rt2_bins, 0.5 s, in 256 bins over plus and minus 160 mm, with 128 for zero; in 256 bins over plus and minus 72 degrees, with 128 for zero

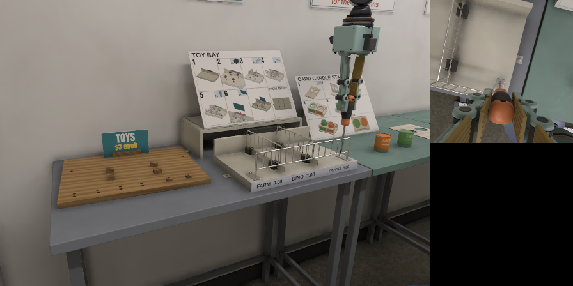R 344 -342 218, 0 0 -100, -99 -10 0, 31. Base. Camera 1182 393 411, -41 -86 -31, -90 43 0

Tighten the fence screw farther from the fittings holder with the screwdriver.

0 130 128 128 127 128 205 223 128 128 128
